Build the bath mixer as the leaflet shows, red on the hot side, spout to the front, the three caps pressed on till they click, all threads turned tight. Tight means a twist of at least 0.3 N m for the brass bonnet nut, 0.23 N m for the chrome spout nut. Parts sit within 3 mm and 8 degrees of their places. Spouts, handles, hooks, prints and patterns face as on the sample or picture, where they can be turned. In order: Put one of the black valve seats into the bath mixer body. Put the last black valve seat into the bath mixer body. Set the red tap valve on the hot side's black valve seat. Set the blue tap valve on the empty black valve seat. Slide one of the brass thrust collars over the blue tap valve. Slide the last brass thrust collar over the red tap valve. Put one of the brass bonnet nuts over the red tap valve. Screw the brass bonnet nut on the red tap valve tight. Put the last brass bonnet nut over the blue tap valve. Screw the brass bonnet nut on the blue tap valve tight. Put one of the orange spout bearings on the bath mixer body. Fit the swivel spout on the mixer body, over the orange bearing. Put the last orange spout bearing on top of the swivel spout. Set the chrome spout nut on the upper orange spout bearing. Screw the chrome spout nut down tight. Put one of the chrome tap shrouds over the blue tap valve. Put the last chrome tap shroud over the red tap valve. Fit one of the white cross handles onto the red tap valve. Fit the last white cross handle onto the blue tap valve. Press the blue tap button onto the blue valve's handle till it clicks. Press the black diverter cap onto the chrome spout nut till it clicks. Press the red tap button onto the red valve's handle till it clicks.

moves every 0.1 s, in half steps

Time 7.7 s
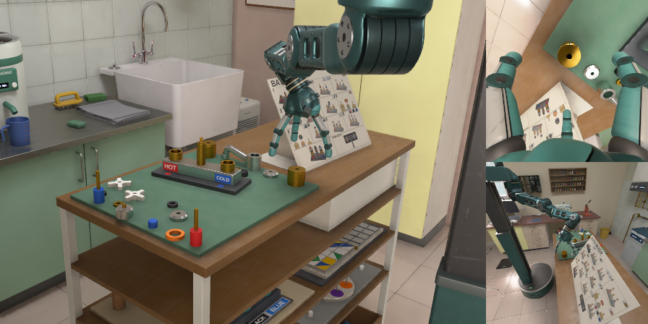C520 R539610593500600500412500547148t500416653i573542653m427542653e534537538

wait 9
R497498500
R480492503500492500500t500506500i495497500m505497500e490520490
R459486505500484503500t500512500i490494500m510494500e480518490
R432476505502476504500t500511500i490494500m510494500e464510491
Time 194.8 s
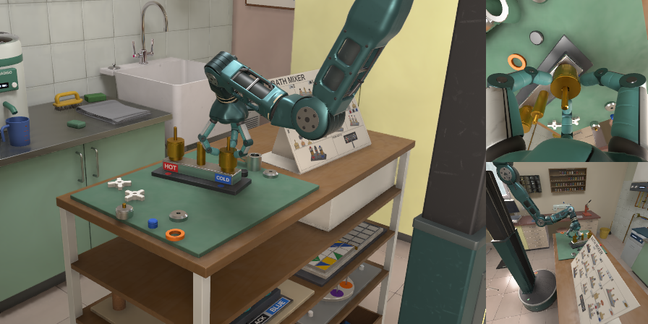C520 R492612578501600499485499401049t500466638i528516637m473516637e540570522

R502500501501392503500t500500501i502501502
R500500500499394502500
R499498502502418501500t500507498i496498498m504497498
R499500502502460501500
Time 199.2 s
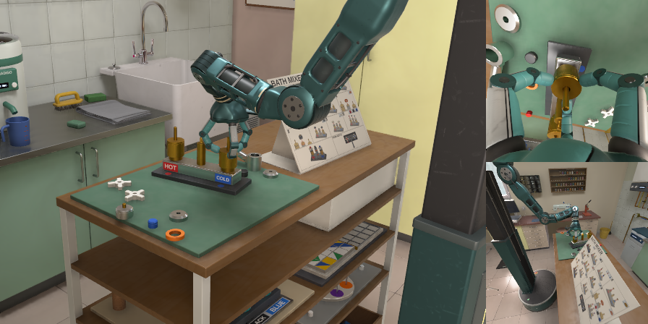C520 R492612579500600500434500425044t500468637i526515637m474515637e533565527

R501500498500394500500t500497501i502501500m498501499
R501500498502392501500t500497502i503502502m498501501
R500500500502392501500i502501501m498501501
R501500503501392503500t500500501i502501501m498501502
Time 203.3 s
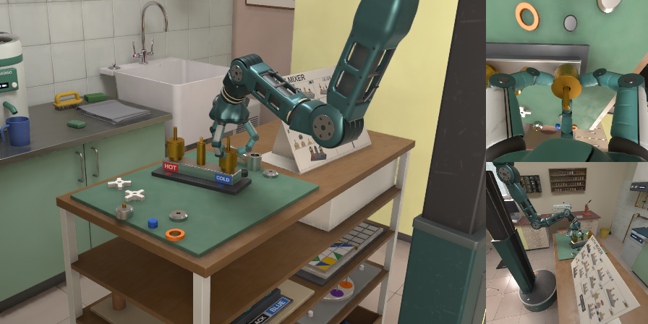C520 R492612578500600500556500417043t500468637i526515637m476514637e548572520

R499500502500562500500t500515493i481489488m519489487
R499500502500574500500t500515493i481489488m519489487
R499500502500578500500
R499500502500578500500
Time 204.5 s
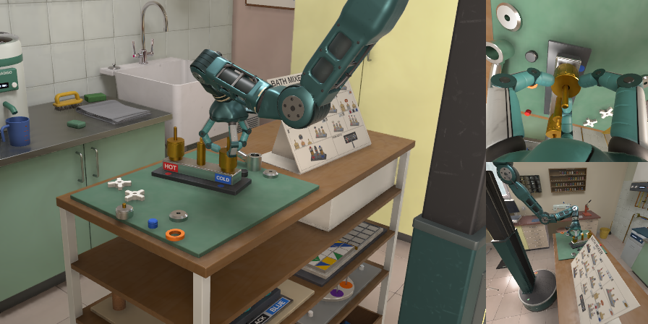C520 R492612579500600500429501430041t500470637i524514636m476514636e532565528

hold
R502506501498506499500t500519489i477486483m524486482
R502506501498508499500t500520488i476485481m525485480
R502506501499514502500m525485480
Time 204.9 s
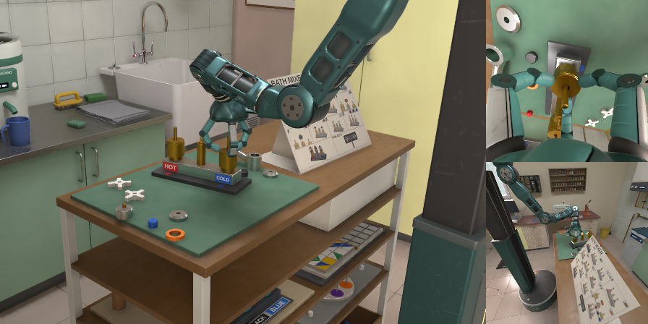C520 R492612579500600501427501432040t500470637i524514636m476514636e531564528

R502506501499518502500m525485480
R502506501498514499500
hold
hold
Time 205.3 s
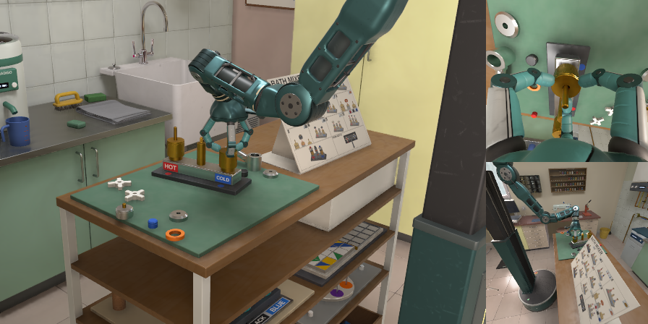C520 R492612579500600501422501438040t500470637i524514636m476514636e530564529

R499500502500500500500
hold
hold
hold
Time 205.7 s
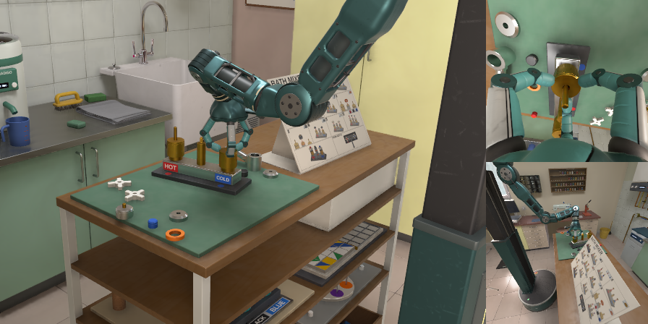C520 R492612579500600501422501437040t500470637i524514636m476514636e530564529

R502504501500504500500t500518490i478487485m522486485
R503506499497500501500t500508496i490494495m510494495
R503506499497464501500t500499500i500500501m501500500
R503506499498426499500i501500500m499500500
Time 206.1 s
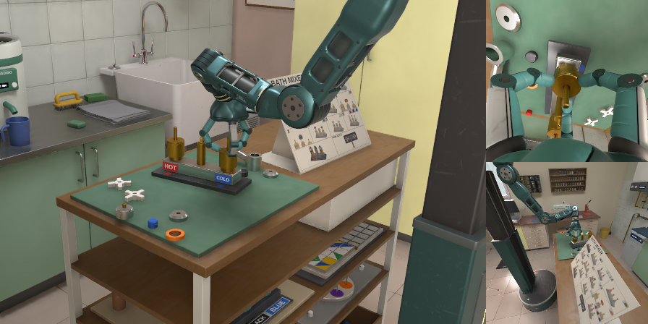C520 R492612579499600500433500426042t500469637i525514636m476514636e532565528

R503506499501426498500t500498500i501501500m498501500
R503504499500446500500t500498500i501501500m498501500
R500502500500460500500t500496502i503502502m497502501
R500500500500464500500
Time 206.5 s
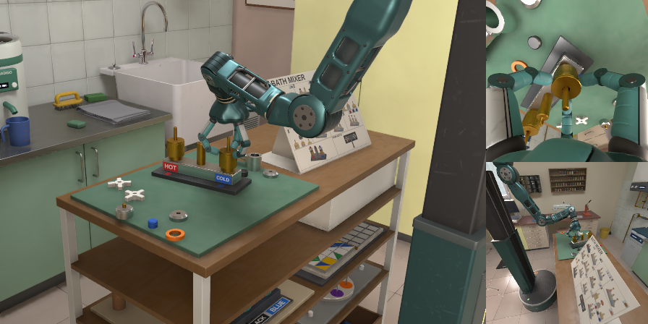C520 R492612579500600500466500406048t500466638i527516637m473516637e537568524

R500500500502464501500m498501502
R500500500500460500500t500500501
R503500499500436500500t500501500
R500500500499410502500m499500501
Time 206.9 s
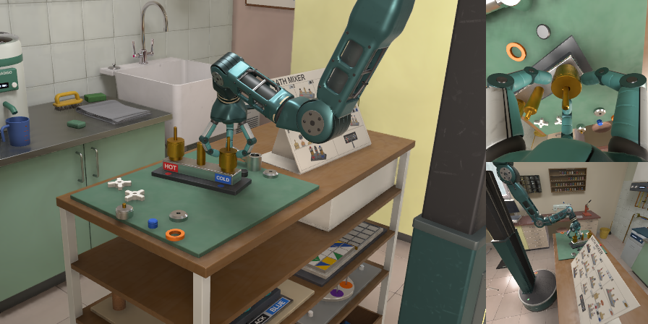C520 R492612578501600500505500400051t500466639i528516638m471517638e542570521

R501502498499396502500
R502500501500402500500t500504497i498499498m502499498
R501498503502438501500t500505498i496498498m504498498
Rt500502499m504498498
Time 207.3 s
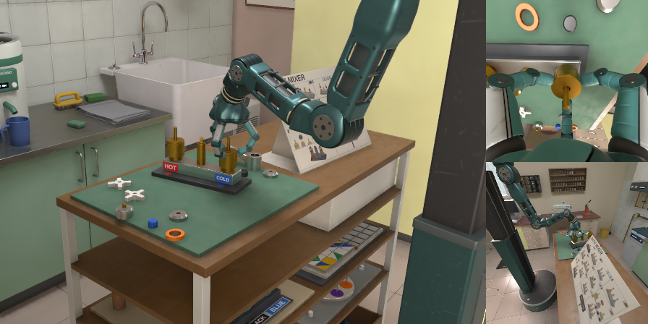C520 R492612579500600500558500418045t500469637i526515637m473516637e548572520

R498500499500500500500t500498501i496498499m503498499
R498502499500510500500i499500500m505497500
R498500499500534500500
R500500500500560500500t500503499i496498498m503498498
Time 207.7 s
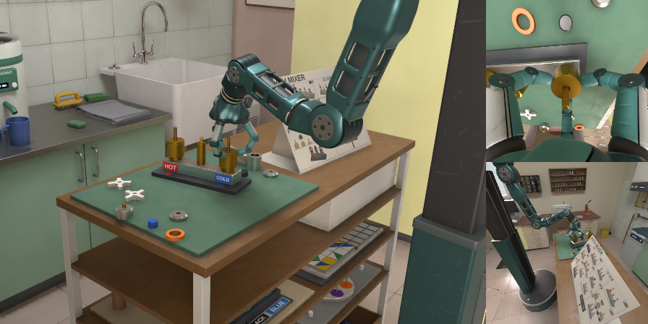C520 R492612578500600500544500410044t500467638i526515637m476514637e547572520

R499500502500574500500t500510495i488493493m511494492
R497500503500578500500t500515492i481489488m518490487
R499500504500580500500t500517491i480489487m520489486
R499500502500580500500t500515493
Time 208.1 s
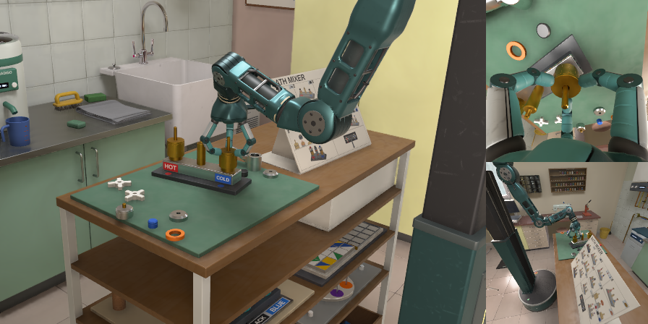C520 R492612578499600500490500401041t500470636i525514636m477513635e542570521

R499502502501580498500
R499504502499576497500m519489487
R499500502500494500500i482490488m519489488
hold
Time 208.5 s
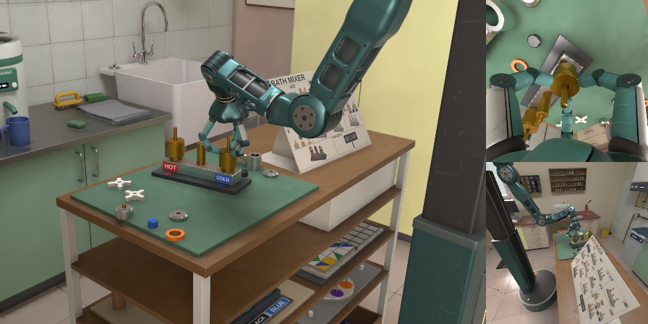C520 R492612578499600500470500405040t500469637i524514636m477513636e537568524

hold
R499502502
hold
Rt500517491i479489486m520488486
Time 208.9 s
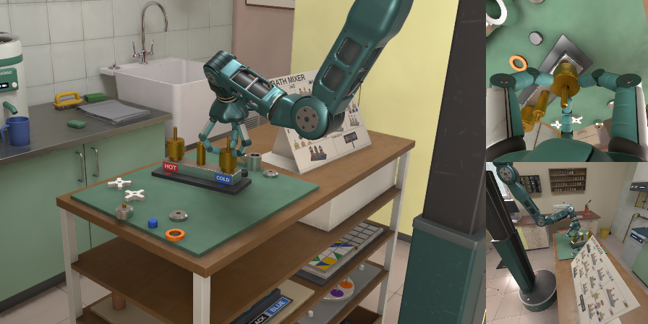C520 R492612578500600500471500404040t500469637i524514636m477513636e539569523

R501504504500500500500t500521488i476486481m524486482
R500506506501502498500t500521487i475486480m525486481
R500506506501510498500
R500506506500516500500
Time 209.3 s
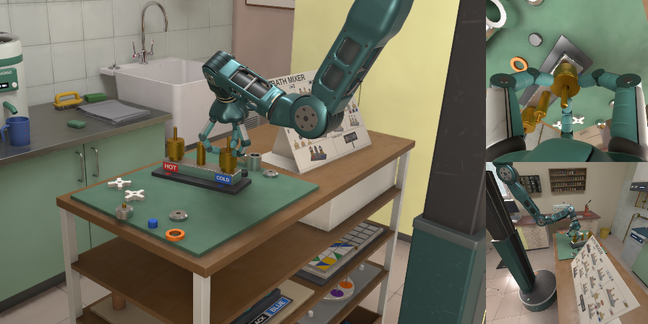C520 R492612578500600500467500406040t500469637i524514636m477514636e538568523

R500506506500512500500
hold
hold
R501506504500526500500t500520488i475487481m524486482
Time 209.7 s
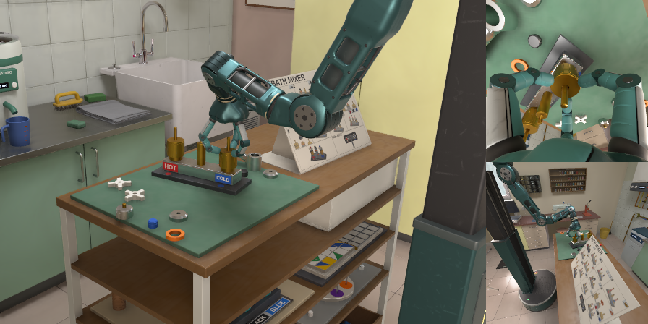C520 R492612578500600500463500407040t500469637i524514636m477514636e537568524

R501506504500550500500t500519489i477487483m522487484
R501506504501562498500t500518490i478488484m521487485
R499506504499558497500t500517491i478489485m521488486
R501506503498538499500t500516491i479489485m520488486
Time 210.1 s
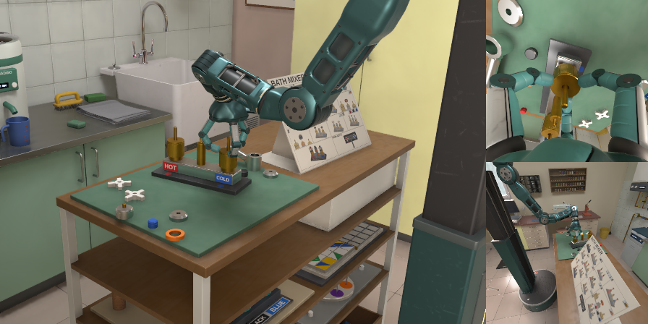C520 R492612579500600500431500427041t500469637i524514636m477513636e532565527

R500502500500486500500i479489486
R500502500i479489486
Ri478489485
Ri479489485
Ri479489485
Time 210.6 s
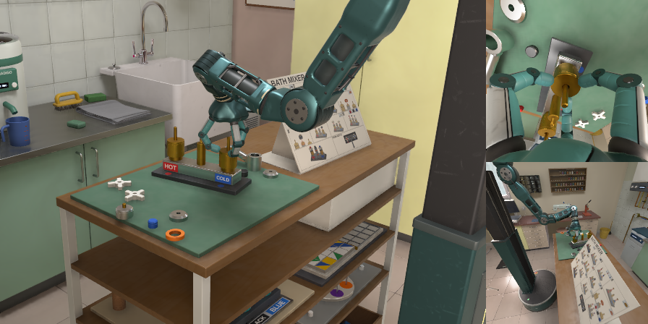C520 R492612579500600501438501421040t500469637i524514636m477513636e533566526

Rt500520488i475487481m523486482
R501506503497502501500t500521488i474486480m524486481
R503508503497506501500i474486480
R503508503498514499500i474486480
R503508503498516499500i474486480
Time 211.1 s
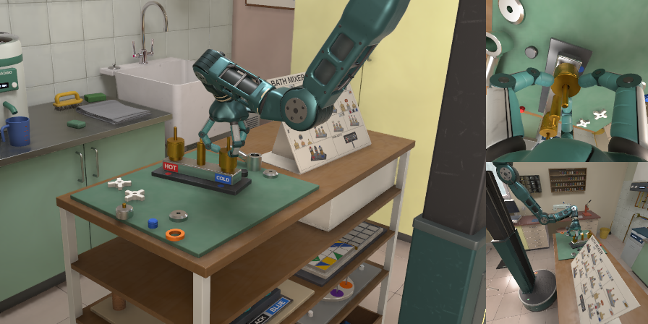C520 R492612579500600500435500424040t500469637i524514636m477513636e533565527

R504508501498512499500i474486480
Ri474486480
Ri474486480
Ri474486480
Ri473487480
R502508501500508500500i473487480
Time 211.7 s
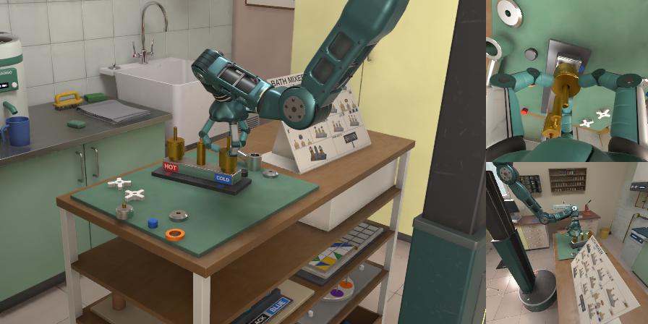C520 R492612579500600500433500426040t500469637i524514636m477513636e532565527

R502508501500512500500i473487480
R503508503498518499500i473487480
R503508503498520499500i474487480
Ri474487480
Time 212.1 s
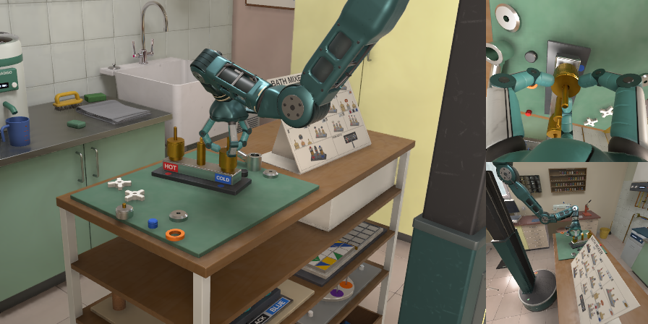C520 R492612579500600500427500432040t500470636i524514636m476514636e531564528

Ri473487480m525485481
Ri473487480
R502508501500506500500i473487480
Ri473487480
Ri473487480
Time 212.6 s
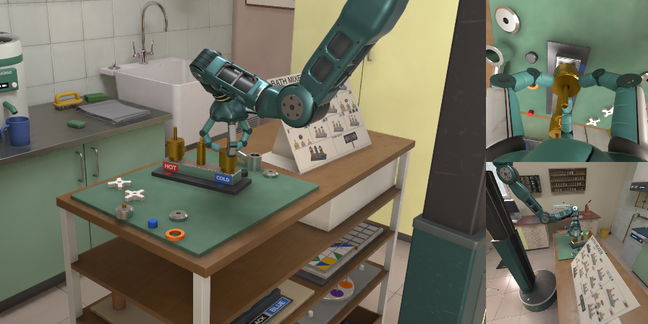C520 R492612579500600501426500433040t500470636i524514636m477514636e531564528

R499502502500500500500i473487480
Ri473487480
Ri473487479
Ri473487479
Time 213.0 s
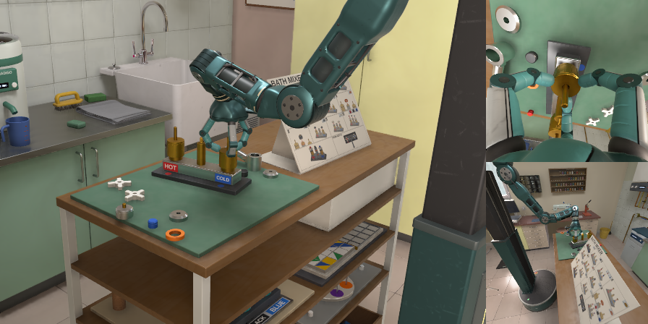C520 R492611579500600501426501432040t500470637i524514636m477513636e531564528

R499500502500500500500i473487479
Ri473487479
Ri473487479m525486480
Ri473487479
Rt500517491i477489484m521488485
R502504501498504499500t500507497i490495495m509495495
R504508501t500500501i500500501m500500501
R504510501497468501500t500499502i501501500m499500500
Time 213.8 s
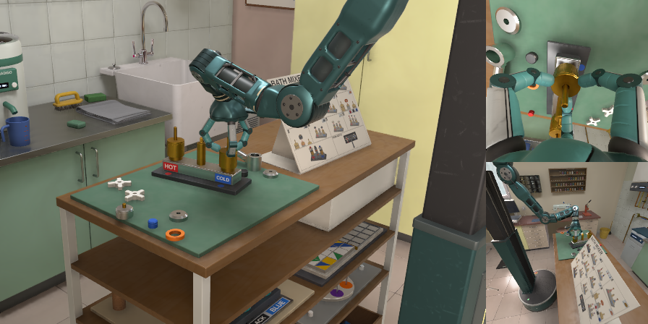C520 R492611579500600501425501434041t500469637i524514636m476514636e531564528

R502510501497422501500t500498504i502501500m499501500
R503508499498392499500i502501500m498501500
R503502499500390500500t500502500i496498498m504498498
R502500501502430501500t500512492i485491492m515491492
